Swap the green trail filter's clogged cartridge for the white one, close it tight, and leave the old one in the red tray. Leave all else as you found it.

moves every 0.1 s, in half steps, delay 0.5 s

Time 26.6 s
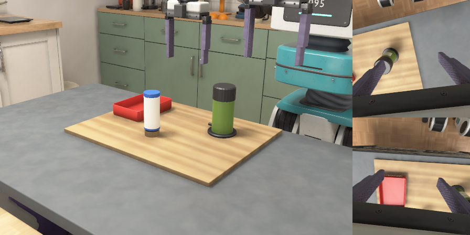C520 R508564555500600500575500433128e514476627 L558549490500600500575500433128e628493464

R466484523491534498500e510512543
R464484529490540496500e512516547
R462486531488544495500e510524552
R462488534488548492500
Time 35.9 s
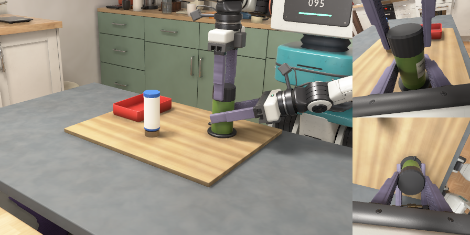C520 R531576500500600500530500595058e505510570 L526590502412531536538500593057e650540452

R500500500500390500500 L502500501500512500500
R500500500500390500500 L503500503500512500500
R500500500500392500500e500498500 L502500501500514500500
R500500500501392498500 L503500503500514500500
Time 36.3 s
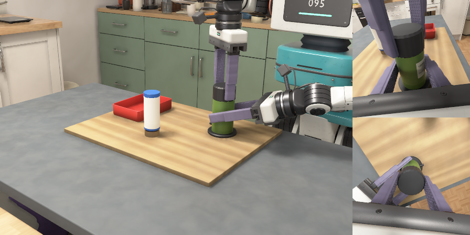C520 R531575500500600500450500586058e505513570 L526590503416531545547500588057e656557458

R500500500500390500500 L502500501500512500500
R499500502500390500500 L500500503500512500500
R499500502501392498500 L502500504500514500500
R500500500500392500500 L503500503500514500500
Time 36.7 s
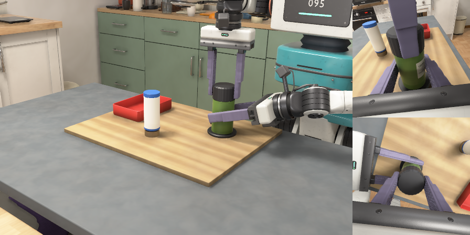C520 R531575500500600500402500521058e505513570 L527590503421531553556500583057e654562460

R500500500500390500500 L503500503500514500500
R499500502500390500500 L503500503500512500500
R500500500500390500500 L503500503500512500500
R500500500500392500500 L503500503500514500500
